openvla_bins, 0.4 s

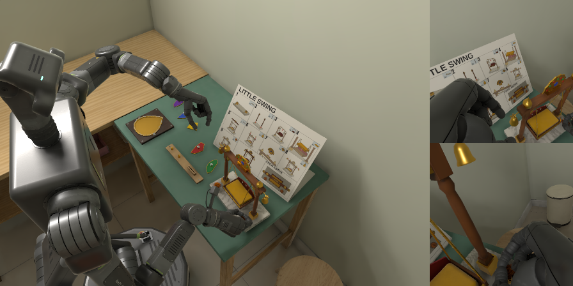R 110 266 1149, 49 -3 87, 76 51 -41, 0, tips 17 39 106, 19 50 108, 6 44 70, -10 40 62, -21 39 56. L -48 -65 1083, 20 93 30, -94 28 -22, 16, tips 15 -25 125, 15 -69 125, 6 -43 74, -10 -40 66, -22 -39 59. Base. Camera 1110, 0 -63 -77

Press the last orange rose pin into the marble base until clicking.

128 132 133 128 128 128 0 128 128 128 128 128 128 128 128 128 128 129 128 128 129 127 128 128 128 128 128 128 43 128 128 128 128 128 128 128 128 128 128 128 128 128 128 128 128 128 128
